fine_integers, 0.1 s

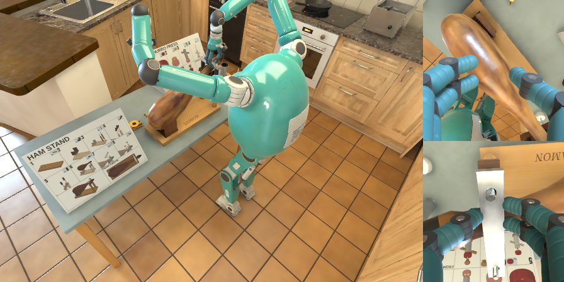R 344 6 1099, 3 2 -100, 2 100 2, 19, tips 0 -19 145, 12 17 146, -12 17 146. L 455 333 1165, -3 -1 -100, 71 -70 -1, 32, tips 0 25 145, 12 -24 146, -12 -23 147. Base. Camera -448 884 1788, 44 -50 -75, -72 -69 5
34368,593,109904,289,31157,363,1866,0,-1900,14504,1151,1675,14631,-1151,1677,14635,45501,33285,116530,-28946,-12146,415,3175,0,2513,14545,1152,-2395,14647,-1151,-2349,14681,0,0,0

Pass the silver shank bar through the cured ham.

34370,594,109904,284,31136,363,0,0,-800,14104,1151,875,14331,-1151,779,14335,45468,33296,116573,-28947,-12148,401,3233,0,2542,14553,1151,-2430,14655,-1151,-2384,14689,-16,16,0
